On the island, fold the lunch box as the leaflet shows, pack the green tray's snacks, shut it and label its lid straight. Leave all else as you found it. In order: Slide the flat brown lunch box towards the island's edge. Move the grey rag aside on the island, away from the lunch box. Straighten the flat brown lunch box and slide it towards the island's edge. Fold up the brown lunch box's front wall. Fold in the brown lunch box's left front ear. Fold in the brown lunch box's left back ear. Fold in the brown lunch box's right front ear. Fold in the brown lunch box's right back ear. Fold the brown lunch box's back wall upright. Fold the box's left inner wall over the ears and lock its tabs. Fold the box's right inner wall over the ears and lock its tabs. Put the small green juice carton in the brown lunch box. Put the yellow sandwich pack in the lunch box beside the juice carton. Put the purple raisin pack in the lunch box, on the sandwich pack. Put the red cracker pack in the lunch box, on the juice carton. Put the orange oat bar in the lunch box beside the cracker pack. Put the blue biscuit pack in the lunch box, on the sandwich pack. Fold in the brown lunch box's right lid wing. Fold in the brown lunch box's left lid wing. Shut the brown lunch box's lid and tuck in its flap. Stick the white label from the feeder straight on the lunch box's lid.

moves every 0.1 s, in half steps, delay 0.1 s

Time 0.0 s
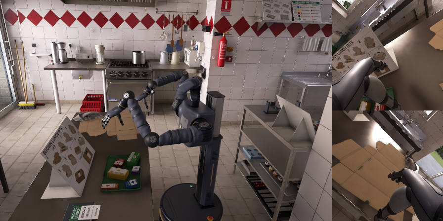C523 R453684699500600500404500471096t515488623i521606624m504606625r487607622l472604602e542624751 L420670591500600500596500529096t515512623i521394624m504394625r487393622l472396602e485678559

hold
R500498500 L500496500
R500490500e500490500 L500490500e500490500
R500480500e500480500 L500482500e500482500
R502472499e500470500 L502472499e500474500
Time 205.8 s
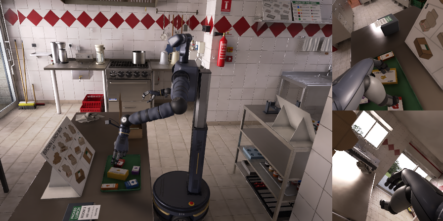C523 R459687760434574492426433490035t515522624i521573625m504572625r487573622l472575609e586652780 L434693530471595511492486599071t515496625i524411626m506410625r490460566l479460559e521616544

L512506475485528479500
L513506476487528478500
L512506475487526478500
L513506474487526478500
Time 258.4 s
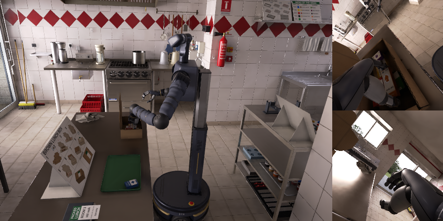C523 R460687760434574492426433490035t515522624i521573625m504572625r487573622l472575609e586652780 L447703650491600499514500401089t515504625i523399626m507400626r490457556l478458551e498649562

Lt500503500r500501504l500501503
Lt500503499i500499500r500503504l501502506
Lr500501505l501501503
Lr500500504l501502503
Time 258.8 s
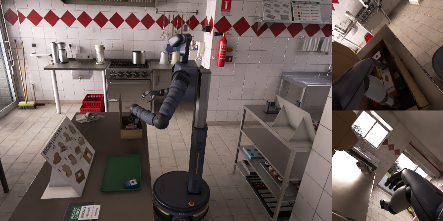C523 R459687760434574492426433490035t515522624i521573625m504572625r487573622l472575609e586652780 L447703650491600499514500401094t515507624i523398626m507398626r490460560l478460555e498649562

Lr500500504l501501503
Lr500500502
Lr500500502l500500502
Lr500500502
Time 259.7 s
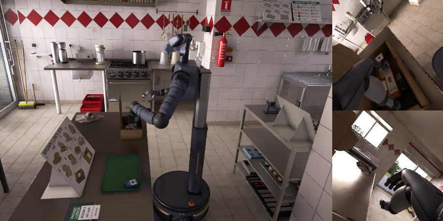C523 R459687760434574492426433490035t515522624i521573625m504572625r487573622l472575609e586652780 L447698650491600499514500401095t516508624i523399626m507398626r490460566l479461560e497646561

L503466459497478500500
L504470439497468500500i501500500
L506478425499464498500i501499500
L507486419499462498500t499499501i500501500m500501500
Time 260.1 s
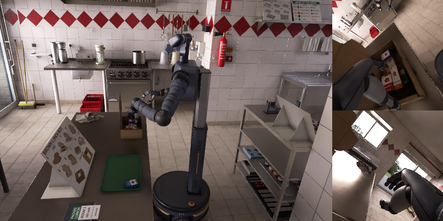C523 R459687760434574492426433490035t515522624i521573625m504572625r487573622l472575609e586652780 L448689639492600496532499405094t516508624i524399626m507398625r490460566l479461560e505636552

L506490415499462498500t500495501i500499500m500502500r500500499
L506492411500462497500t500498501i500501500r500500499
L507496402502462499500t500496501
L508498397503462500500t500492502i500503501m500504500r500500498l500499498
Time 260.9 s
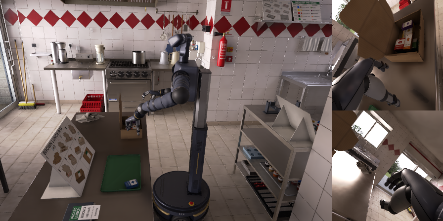C523 R460687760433574492426433490035t515522624i521573625m504572625r487573622l472575609e586652780 L451687597497600495577500436084t515502626i524403627m506403625r490460565l479461559e525593544

L508504397501472502500i500497498
L510504403503474500500t500499500i500497498m500501500e510454510
L507504405502474499500i500496498e521478505
L506504403500474500500i500496498m500501500e540504499
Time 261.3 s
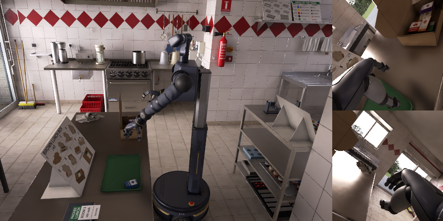C523 R460687760434574492426433490035t515522624i521573625m504572625r487573622l472575609e586652780 L453688576497600496589501454083t515503625i523405627m506403625r490460566l478461559e528583546

L507504402500472500500t500499500i500492498m500501500
L508504397502470499500t500492501i500496499m500504500r500500499l501500499
L510506393502468499500t499498500i501499499m500502500r500500501l501500500
L508506392502466499500t500501500i501501500
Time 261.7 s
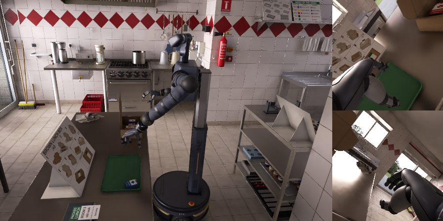C523 R460687760434574492426433490035t515522624i521573625m504572625r487573622l472575609e586652780 L455689554498600497597501474080t515498625i523401626m506406625r490460565l479461559e537588545

L509506391502464499500t500496500m500503500r500500499l500500499
L509506394500464500500t500500499i500502499m500501500r499500500l500500501
L508506399500464500500t500500499i500502499m500501500r499500500l500500501
L507506405500462500500i500502499r500500501
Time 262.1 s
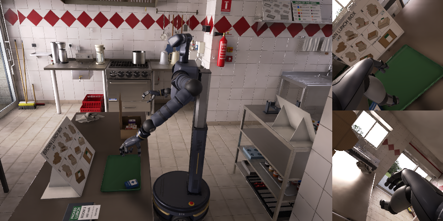C523 R460687760434574492426433490035t515522624i521573625m504572625r487573622l472575609e586652780 L457690531499600498600501501076t515497625i524404626m506408625r490460566l479461559e539591545

L507508409500462497500t499500500i500504500
L508508414502462499500t500495501i500502501m500502500r500500499l500500499
L506512418500462500500t500490501i500503501m500505500r500500497l500500497
L507518422500464500500t501500500i500500499m500501500r501500500l500501500
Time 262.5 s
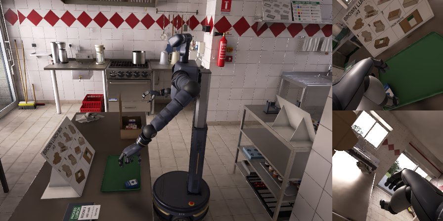C523 R459687760434574492426433490035t515522624i521573625m504572625r487573622l472575609e586652780 L458692512500600500596500529073t515496625i524406626m506409625r490460566l479461559e535592544

L506518442500472500500t500497500i500503500m500502500r501500500l501500500
L504510471t500505499i500501499m500498500r500500502l500500501
L503502493498496501500i500501500l500500501
hold
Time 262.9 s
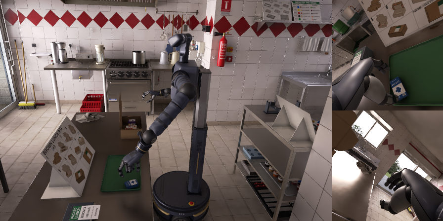C523 R459687760434574492426433490035t515522624i521573625m504572625r487573622l472575609e586652780 L459695502500600500590500544070t515495625i524409625m506410625r490460566l479461559e532595544

hold
L500500500
hold
L499502498
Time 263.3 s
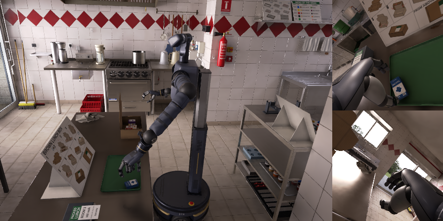C523 R460687760434574492426433490035t515522624i521573625m504572625r487573622l472575609e586652780 L459695502500600500590500544073t515497624i524409625m506409625r490460566l478461560e532594544

hold
hold
L498532501
L497564502
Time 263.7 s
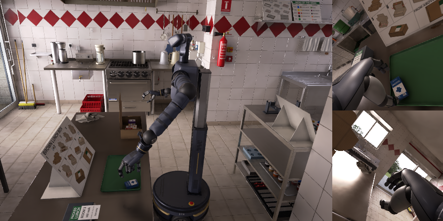C523 R460687761433574492426433490035t515522624i521573625m504572625r487573622l472575609e586652780 L460697502500600500590500544073t515497624i524409625m506409625r490460566l478461560e531596543

L495570503
L499556498500498500500
L500542500
L500530500
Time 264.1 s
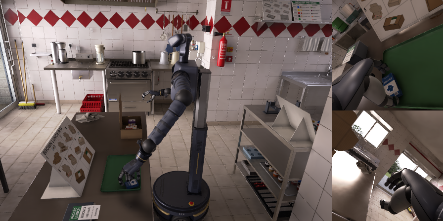C523 R459687760434574492426433490035t515522624i521573625m504572625r487573622l472575609e586652780 L459710502500600500589500545073t515497624i524409625m506409625r490460566l478461560e527605543

L500516500
L500506500
hold
hold
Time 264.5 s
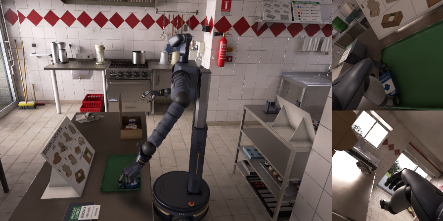C523 R459687760434574492426433490035t515522624i521573625m504572625r487573622l472575609e586652780 L459712502500600500589500545073t515497624i524409625m506409625r490460566l479461560e525607543

hold
Lt500497500i500501500m500501500
L501500502t500491500i500503500m500504499r500500498l500500499
Lt500496500i500505500m500504500r500500499l501500500
Lt500494500i500503500m500503500l500500499
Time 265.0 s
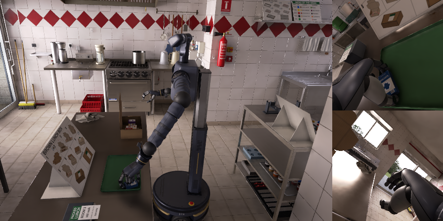C523 R459687760434574492426433490035t515522624i521573625m504572625r487573622l472575609e586652780 L459712502500600500589500545065t515492624i524412625m506413625r490460565l479461559e526607543

Lt500501500i500502500r500500501l501500500
hold
Lt500493500i500504500m500503500r500500499
Lt501484499i499507500m500507499r500500497l500500498
Lt501477498i499509500m500510499
Lt501481498m500509499r500500497l501500497
Lt501484499r500500497
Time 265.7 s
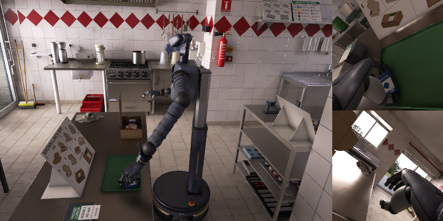C523 R459687760434574492426433490035t515522624i521573625m504572625r487573622l472575609e586652780 L459712502500600500589500545061t515489624i524413625m506414625r490460563l479461557e526607543

Lt500487499i500508500m500508499r500500497l501499497
L501494502t500489499i500507500m500506499r500500497
L503486500t500490499i500506500r500500497l500500498
L502476499t500491500i500505500r500499497l500500498
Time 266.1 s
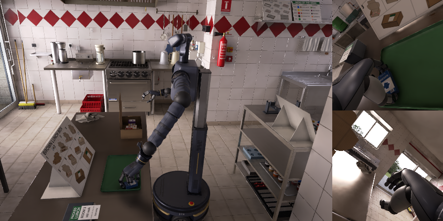C523 R459687760434574492426433490035t515522624i521573625m504572625r487573622l472575609e586652780 L459711502500600500589500545061t515490624i524414625m506414625r491460559l479460554e527606543

L500466500m500505500
L500456500i499504500l500499499
L501450502t501489499i499505500r499499499l500499499
L498458501t501487499i499506500m500506499
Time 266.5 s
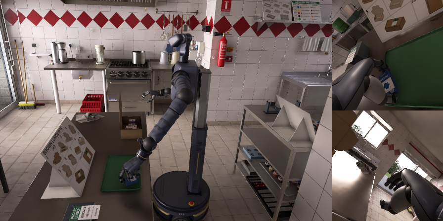C523 R459687760434574492426433490035t515522624i521573625m504572625r487573622l472575609e586652780 L459702502500600500589500545061t515491625i524414625m506414626r490459557l479460552e530599543

L498480501t501486499m500507499r499499499l500499499
Lt501487499r500499499
Lt501488499m500506499r500498499l500499499
L500500500t501489499i500505500
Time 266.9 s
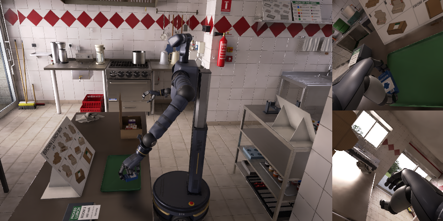C523 R459687760434574492426433490035t515522624i521573625m504572625r487573622l472575609e586652780 L459700502500600500589500545061t515490624i524414625m506414625r490458556l478458551e530598543

Lt500490499m500505499e506508498
hold
Lt500491500i500504500e510506500
Lm500504500
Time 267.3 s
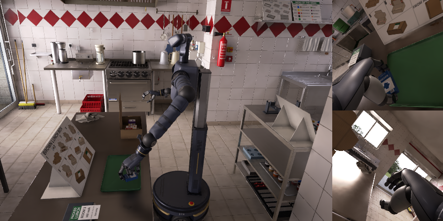C523 R460687760434574492426433490035t515522624i521573625m504572625r487573622l472575609e586652780 L459700502500600500589500545061t515491624i524414625m506414625r490457556l478458551e532599543

Ll500500501e509508499
L500496507
L496488525500502500500t501489499i499505500m500506499
L497484544499504498500t501488499i499506500
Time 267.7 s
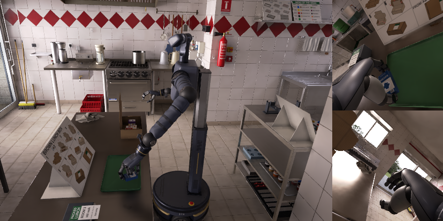C523 R460687760434574492426433490035t515522624i521573625m504572625r487573622l472575609e586651780 L459699504500600500590500545062t515491624i524414625m506414625r490457556l478458551e533598543

L494484558499504498500l501500500e505468504
L491486567502506499500t501489499i500505500
L490488576502506499500t500490499
L490490583500506500500m500505500
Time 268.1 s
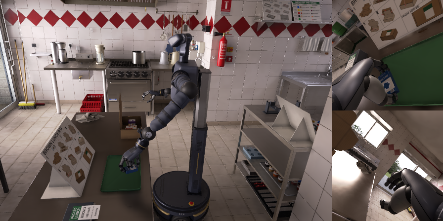C523 R459687760434574492426433490035t515522624i521573625m504572625r487573622l472575609e586652780 L457696518501600500591499541061t515491624i524414625m506414625r490457556l478458551e535593544

L490490590498506501500t500491500i500504500
L488490598500506500500t500492500m500504499
L487490604500506500500r500500501
L489490606500506500500r500501501
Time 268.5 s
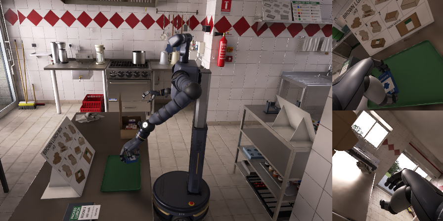C523 R460687760434574492426433490035t515522624i521573625m504572625r487573622l472575609e586652780 L454693539501600499593500537062t515491624i524414625m506414625r490457556l478458551e539595544

L489492606502506499500t501490500
L489492606502506499500m499505500
L487492604500506500500t501489500i499505500r500499499
L487492604t501489499
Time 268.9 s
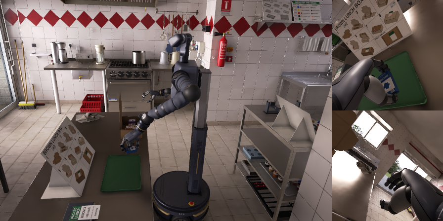C523 R460687760434574492426433490035t515522624i521573625m504572625r487573622l472575609e586652780 L452691561501600499594500533062t515491625i524414625m506414625r490457557l478458551e536598544

L487492607499504498500t501488499i500506500m500506499
L487492607500506497500
L489494606502506499500
L487494604500506500500t500489499i500505500
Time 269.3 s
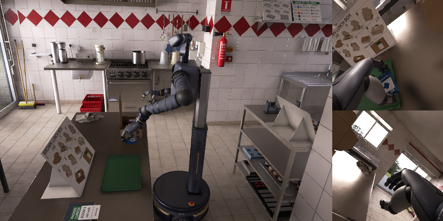C523 R459687760434574492426433490035t515522624i521573625m504572625r487573622l472575609e586652780 L449690584501600499596499530061t516490624i524414625m506414625r490457556l478458551e526605543

L487494604499504498500t500490499m500505499
L487496607499504498500
L487496607500506500500t500491500i499504500e403546526
L489498606500506500500m500504500
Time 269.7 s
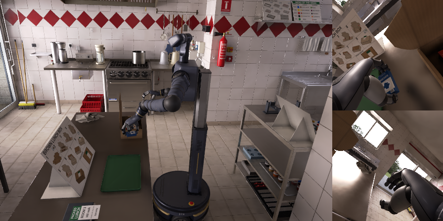C523 R459687760434574492426433490035t515522624i521573625m504572625r487573622l472575609e586652780 L446689607502600499597499526062t516491624i524414625m506414625r490457556l478458551e507615546

L486498605499506498500t500492500
L489502606500506497500t500491500i500504500
L487504604500506500500t500489499i500505500m500505499
L487506604500506500500m500506499e409546576
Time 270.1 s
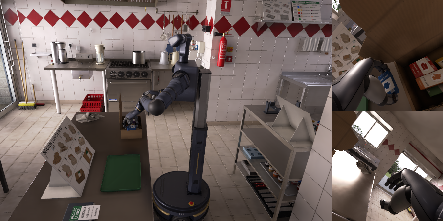C523 R459687760434574492426433490035t515522624i521573625m504572625r487573622l472575609e586652780 L444689630502600498598498522062t515491624i524414625m506414625r490457556l478458551e486626558

L487508607501506502500t500488499i500506500e414540582
L489512606501506502500t500489499
L490516600501506502500t500490500i500505500
L489518593501506502500t500491500m500505500
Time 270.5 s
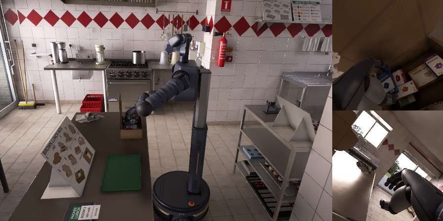C523 R459687760434574492426433490035t515522624i521573625m504572625r487573622l472575609e586652780 L441692652501600499598499518061t515491624i524414625m506414625r490457556l478458551e469635576

L492520579501506502500i499504500e463528572
L494524565503504500500e474520557
L494526548503504500500t501489499i500505500
L497528531501504502500i500505500
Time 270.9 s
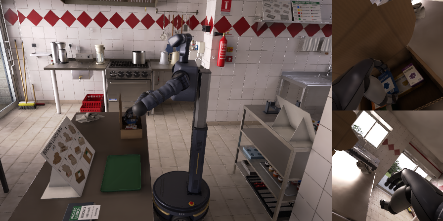C523 R459687761434574492426433490035t515522624i521573625m504572625r487573622l472575609e586651780 L439697667501600500599499514062t515491624i524414625m506414626r490457556l478458551e463641590

L499526516m500506499
L499524506501500502500
L500520500t500491500m499505499
L500520500i500504500
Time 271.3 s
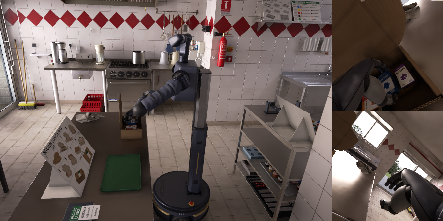C523 R459687760434574492426433490035t515522624i521573625m504572625r487573622l472575609e586652780 L439702669500600500599500513061t515491624i524414625m506414625r490457556l478458551e464644592

L500514500t500496500i500502500m500502500
L500506500t500499500i500499500m501500500
Lt500501500i500498500m501498500
Lt500503500i500497500m500497500
Lt500502500
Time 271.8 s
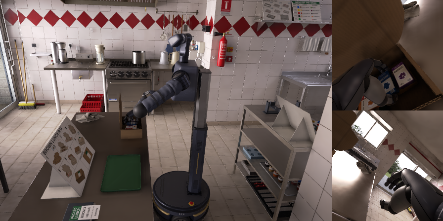C523 R460687760434574492426433490035t515522624i521573625m504572625r487573622l472575609e586652780 L439704669500600500599500514067t515493624i524411625m507412625r490457556l478458551e464644592

Li500499500
Lt500504500i500499500m500498500r500502503l500502502
Lt500503500r500501503l500501503
Lr500502506l500502506
Lr500501504
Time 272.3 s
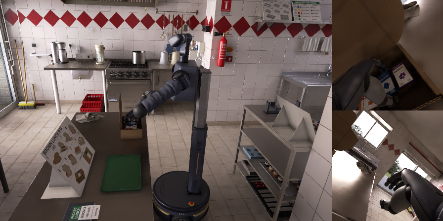C523 R460687760434574492426433490035t515522624i521573625m504572625r487573622l472575609e586652780 L439704669500600500599500513072t515497624i524410625m506410625r490458560l478460555e464644592

Lt500502500i500497500m500497500r500500504l500500503
Lr500500502l501500502
Lt500502500m500498500r500500502
hold
Lr500500502l500500501
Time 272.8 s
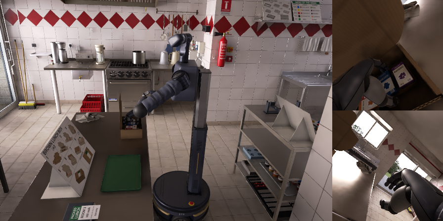C523 R459687760434574492426433490035t515522624i521573625m504572625r487573622l472575609e586652780 L439704669500600500599500514077t515499624i524407625m506407626r490459565l479461559e464644592

Lr500501501
Lr500501501
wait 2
L500472500
L502442499t500499500e485474496
L504422499500506500500t500495500i499502500m500503499r500500499l500500499e481460491
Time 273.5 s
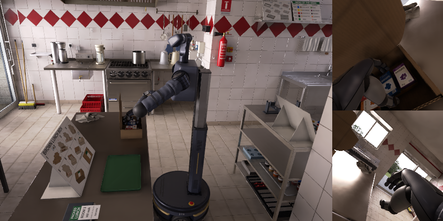C523 R459687760434574492426433490035t515522624i521573625m504572625r487573622l472575609e586652780 L439698669500600500599500513077t515499624i524407625m506407626r490460566l479461560e463642591

L507414500500514500500t500497500i500503500m500503500r499500500l500501500e485456489
L508412501500520500500t500497500i500502500m500502500e487454485
L510414500499520498500t500490500i500505500m500505500r500499498l500500498e488454486
L512420499499518498500t500499500i499500500m500501500r501500500l501500500e489456488
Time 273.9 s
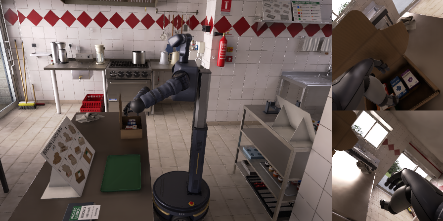C523 R460687760434574492426433490035t515522624i521573625m504572625r487573622l472575609e586652780 L441679669500600500600500501067t515493625i524411625m506411625r490460565l478461559e460632588

L513424501500518500500t500495500i500504500m500504500r501500500l501500500e492458489
L511426502500518500500t500499500m500503500r500500501l500500501e493460490
L510426500500516500500t500497500i500504500m500505500e493458490
L512428499499516498500t500497500i500505500m500505500e493456493
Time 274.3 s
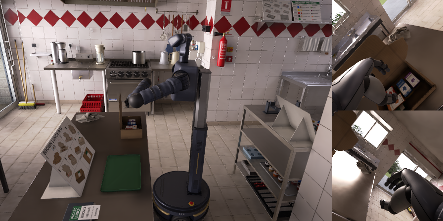C523 R460687760434574492426433490035t515522624i521573625m504572625r487573622l472575609e586652780 L443663669499600500599501488059t515489625i524415625m506416625r490460566l479461559e458623586

L512432499499516498500i500505500m500504500
L508458501500510500500t500497500i500501500m500502500
L503486500t500490499i500504500m500505499r500500498l501499498
Lt500498500i500502500m500502500r500500501l501500500
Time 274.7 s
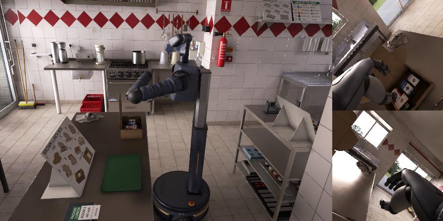C523 R460687760433574492426433490035t515522624i521573625m504572625r487573622l472575609e586652780 L445654669500600500598500481050t515484624i524419625m506420625r490460565l479461559e457618585

Lt500502500i500501500m500499500r500500501
Lt500505500l500500501 B500500501
B496500511
B490500529
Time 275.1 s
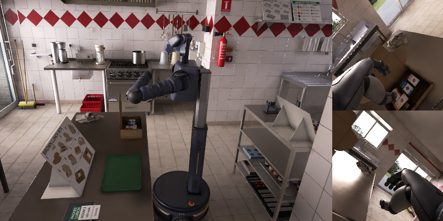C523 R459687759434574491426433489035t515522624i521573625m504572625r487573622l472575609e585652781 L445654668500600500598500482051t515486624i524420625m506419625r490460566l479461559e459618584

B484499544
R504496495 L507498495 B481499549
B481499544
B486500533
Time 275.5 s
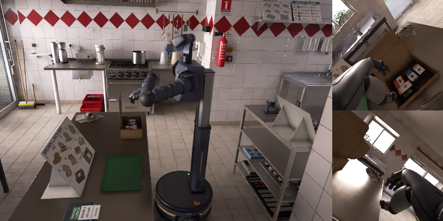C523 R456686745436574481429433478035t515522624i521573625m504572625r487573622l472575609e577652785 L457654652500600500600500497052t515487624i524420625m506419625r490460566l479461559e483618572

B493500517
R496504505 L492502506
hold
hold
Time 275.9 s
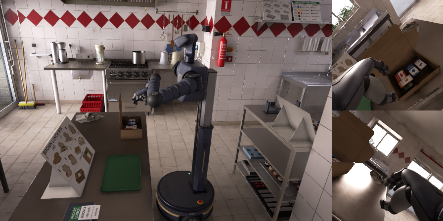C523 R456687743436574479429433477035t515522624i521573625m504572625r487573622l472575609e577652786 L458654651500600500600500499052t515487624i524420625m506419625r490460566l479461559e487618571

hold
hold
hold
hold
